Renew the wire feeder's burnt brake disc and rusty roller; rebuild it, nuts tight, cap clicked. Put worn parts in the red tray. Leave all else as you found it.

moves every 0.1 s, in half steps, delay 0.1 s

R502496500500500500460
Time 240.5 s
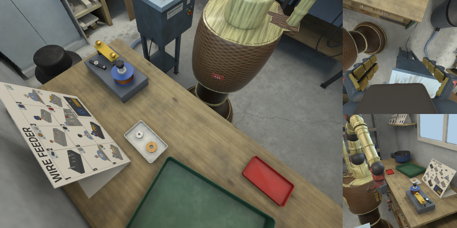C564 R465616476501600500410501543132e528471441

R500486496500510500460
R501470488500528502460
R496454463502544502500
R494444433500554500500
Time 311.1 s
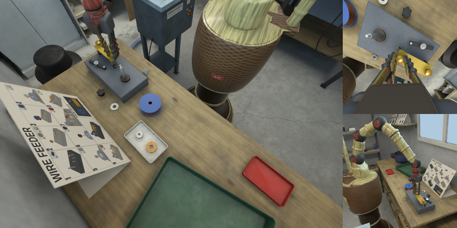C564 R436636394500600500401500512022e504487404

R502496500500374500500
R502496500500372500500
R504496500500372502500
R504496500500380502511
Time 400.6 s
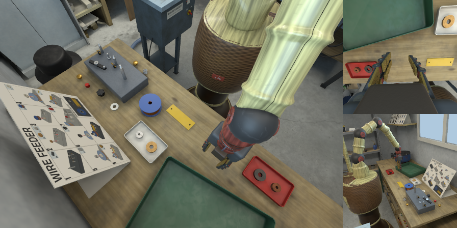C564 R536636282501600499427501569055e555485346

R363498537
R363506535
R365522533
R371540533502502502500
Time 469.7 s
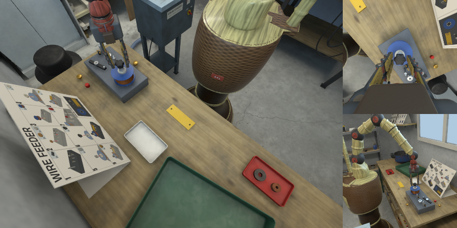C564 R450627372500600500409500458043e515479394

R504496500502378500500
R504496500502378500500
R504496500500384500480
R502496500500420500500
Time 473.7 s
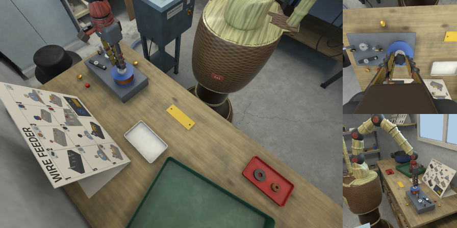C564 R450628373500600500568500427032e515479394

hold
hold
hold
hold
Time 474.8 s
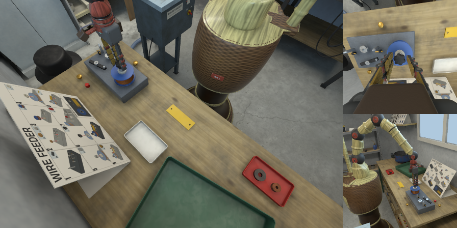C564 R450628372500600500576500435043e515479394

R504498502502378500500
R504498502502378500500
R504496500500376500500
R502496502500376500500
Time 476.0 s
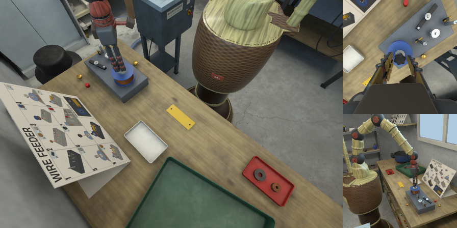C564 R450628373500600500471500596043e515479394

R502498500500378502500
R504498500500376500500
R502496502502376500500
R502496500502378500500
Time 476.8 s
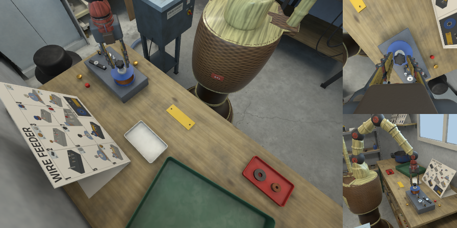C564 R450628373500600500409500458043e515479394

R504496500502376500500
R504496500502378500500
R502496500500386500480
R504498500500420500500
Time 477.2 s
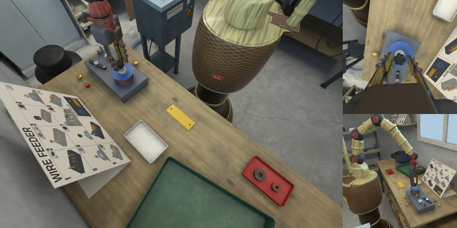C564 R450628372500600500473500404043e515479394

R502496500500460500500
hold
R502496502
hold
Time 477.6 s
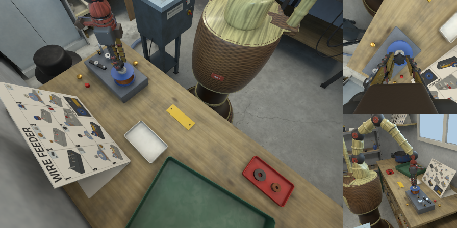C564 R450628372500600500499500400034e515479394

hold
hold
hold
R502498500500548500500
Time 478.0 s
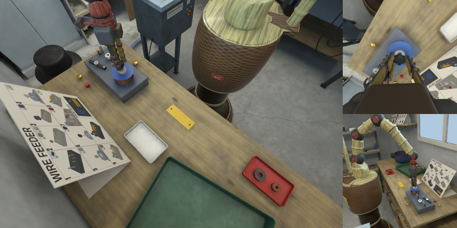C564 R450628372500600500499500400032e515479394

R502498500498596500500
R502498500498622500500
R502498500498624500500
R502498500498626502500
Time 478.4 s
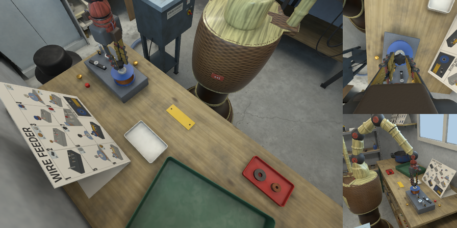C564 R450628372500600500440500420032e515479394

R502498500498626502500
R502498500498624502500
R502498500498624502500
R504498500498624502500
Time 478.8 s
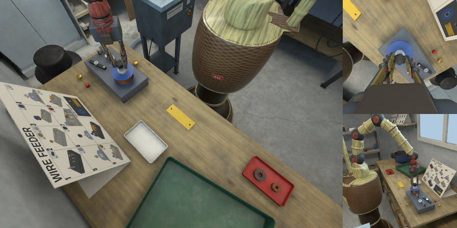C564 R450628372501600501401501483032e515479394

R504498500498624502500
R504498500498624502500
R504498500498626502500
R504498500498626502500
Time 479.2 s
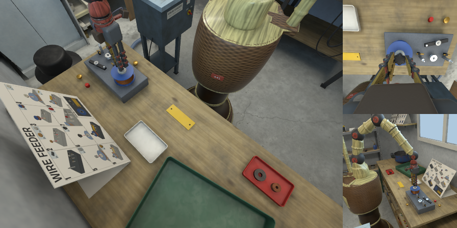C564 R450628373501600500431500572032e515479394

R504498500500624502500
R504498500500624502500
R504498500498624502500
R504498500498626500500
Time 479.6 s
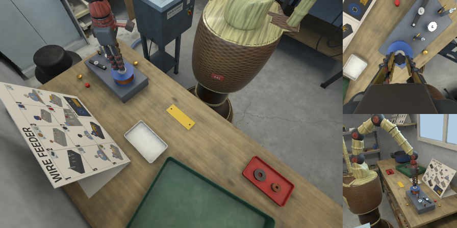C564 R450628373500600500511500599032e515479394

R504498500498622500500
R504498500498606502500
R504498500498588502500
R504498500498572502500
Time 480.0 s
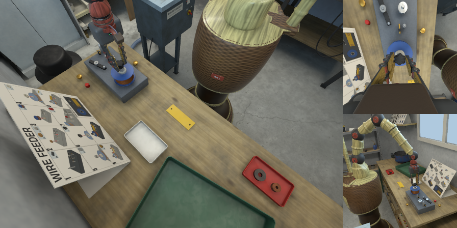C564 R450628373500600500578499563032e515479394

R504498500498562502500
R504498500498552502500
R504498500498544502500
R504498500500528502500
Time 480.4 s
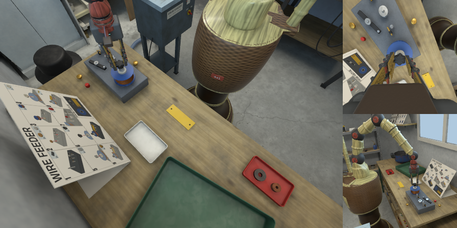C564 R450628373500600500596500528032e515479394

hold
hold
hold
R502496500500500500500
hold
hold
hold
R502496500500500500514
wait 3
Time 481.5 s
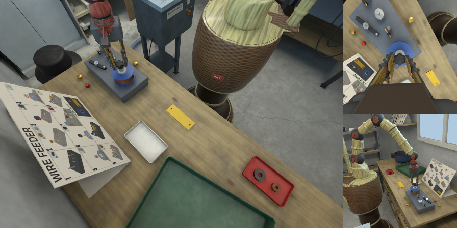C564 R450628373500600501598500521032e515479394

hold
hold
hold
hold
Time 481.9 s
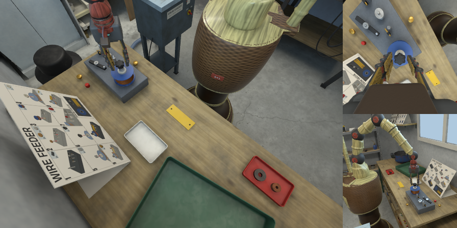C564 R450628372500600501598500521046e515479394

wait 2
R504478502498502500500
R502458502498502500485
R492434501498496500500
R482430500500490500500
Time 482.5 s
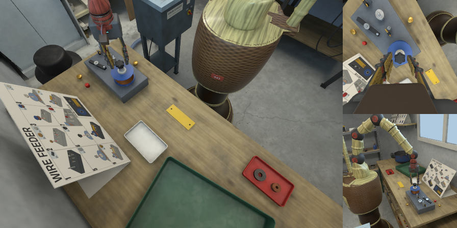C564 R450624373500600500598500520046e517477395

R452450498500482500500
R426484499502478500500
R403528499502474498500
R393558500500472500500
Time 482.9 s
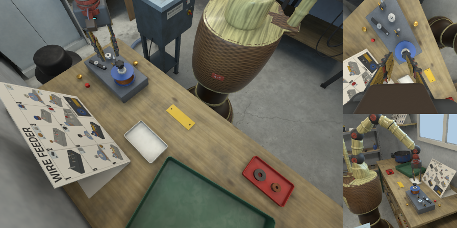C564 R441615372500600500595500530037e516476396

R395576500500470500500
R401582499500470502500
R409586500500470504500
R413590500500470504500
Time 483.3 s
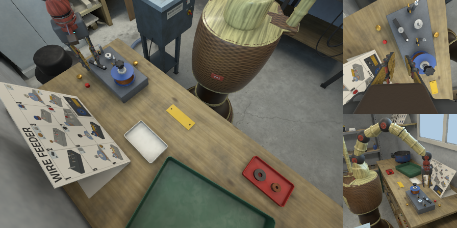C564 R419629372502600500587498549031e497493393

R424592499500470504500
R438592499500474504500
R462576500500478504500
R482552500500482504500
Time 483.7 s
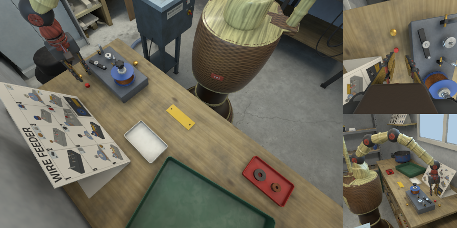C564 R403648372502600500576499565031e483513391

R496522500498488504500
hold
R504496502
hold
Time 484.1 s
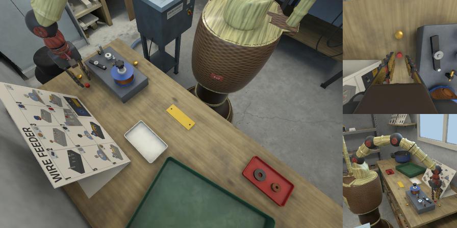C564 R401656372501600500570500572031e480519391

hold
R500512500
R500524498
R502534500
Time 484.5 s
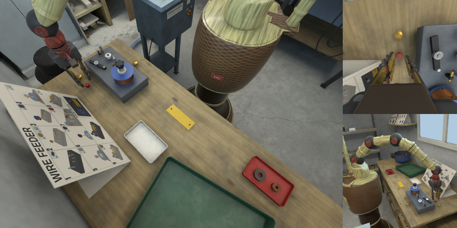C564 R400656372500600499570500572031e480520391

R502530500502500502478
R504520502
hold
hold
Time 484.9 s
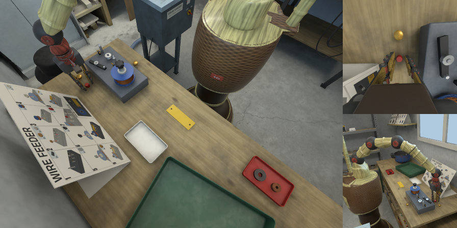C564 R401664372500600500570500572031e478525390

hold
hold
hold
hold
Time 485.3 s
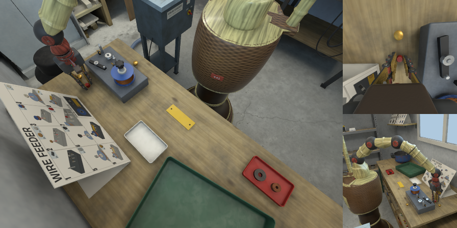C564 R400663372500600500570500572020e478525390

hold
hold
hold
hold
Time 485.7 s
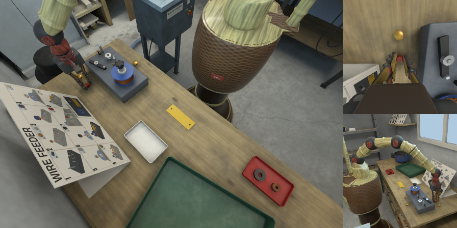C564 R400663372500600500570500572019e478525390

R504478500
R504456502
R509422511498500500500
R523402525
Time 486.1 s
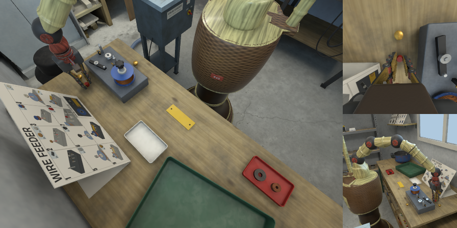C564 R400660372499600500570500572018e479522391

R539392547
R556402569
R572424589
R579446598
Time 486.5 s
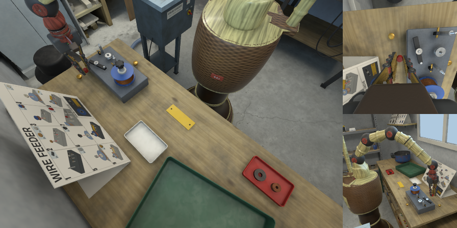C564 R407641380499600499570501572018e488504397

R581474600
R574496591
R555518567
R534528540
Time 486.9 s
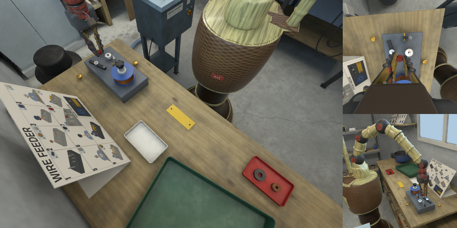C564 R422634399499600499570502572018e497491407

R514520518
hold
R504496500
hold
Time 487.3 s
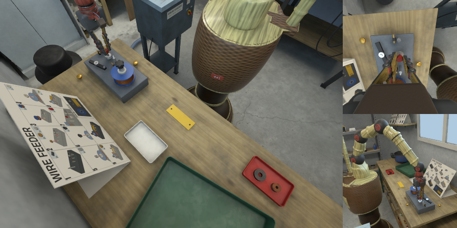C564 R426639404500600499570500572018e497492409

hold
hold
hold
R502502500
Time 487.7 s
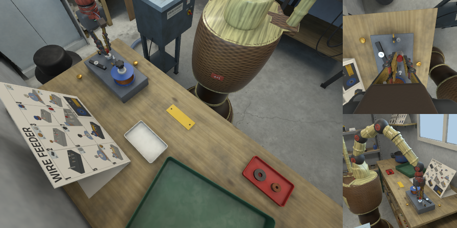C564 R426638404500600499570500572018e498492409

R502506500
R502510500
R502508502
R502508502
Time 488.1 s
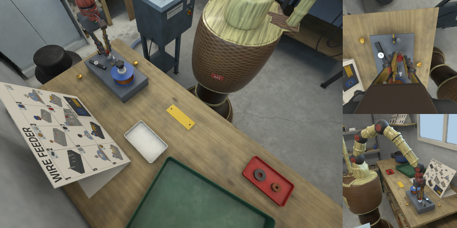C564 R426640404500600499570500572018e497493409

R502508502
R502508500
R502508500
R502508500
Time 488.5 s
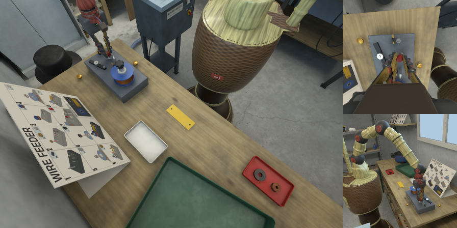C564 R426643404500600499570500572018e496494409

R502510500
hold
hold
R502502500
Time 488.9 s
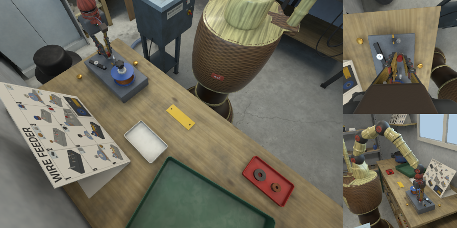C564 R426643404500600500570500572018e495495409

R502498500500500500500
R504496500
R504494500
hold
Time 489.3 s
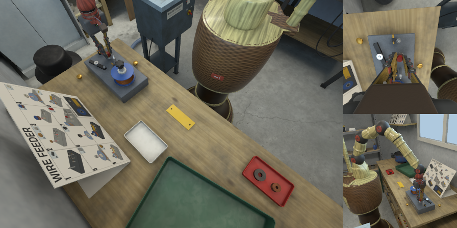C564 R426643404500600500570500572018e495495409

hold
R502494500500500500513
hold
hold
hold
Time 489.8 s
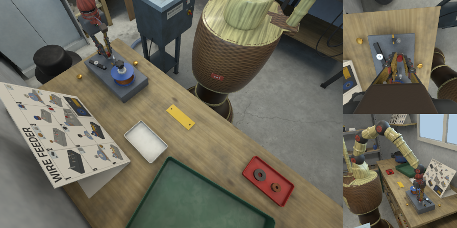C564 R426643404500600500570500572021e495495409

hold
hold
hold
hold
R504476502
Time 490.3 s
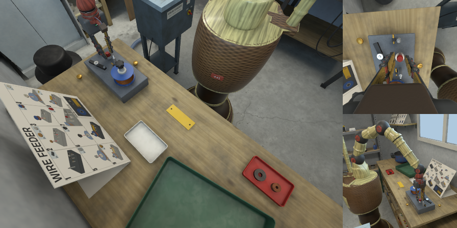C564 R426643404500600500570500572032e495495409

R506452501500500500527
R513418491
R529402479
R553398460
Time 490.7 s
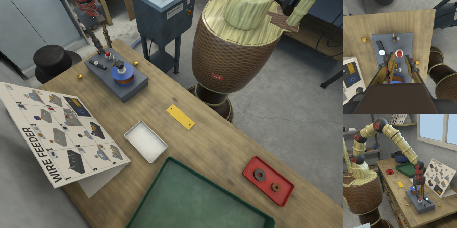C564 R427632403500600500570500572033e500489409

R577414440
R595440424
R602464417
R609486414
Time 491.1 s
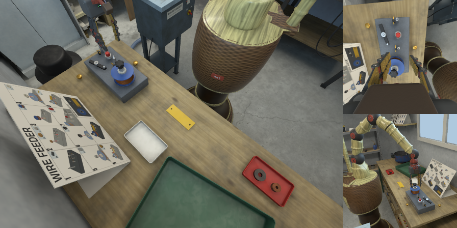C564 R443617390499600500570500572058e515476404

R609498414
R611510414
R611518414
R609526414
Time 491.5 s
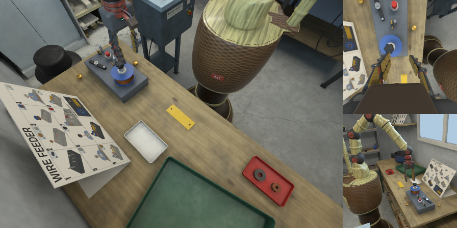C564 R464618373499600501570500572059e528470398

R607532414
R606540416
R606542418496500500500
R604550419
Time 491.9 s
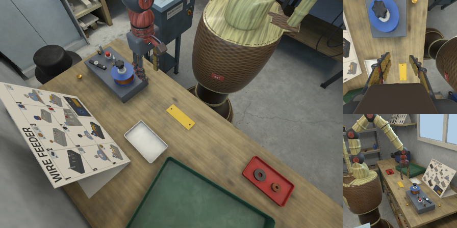C564 R484625356499600501570499572059e535470389

R602554419
R599566423
R593574428
R579586441
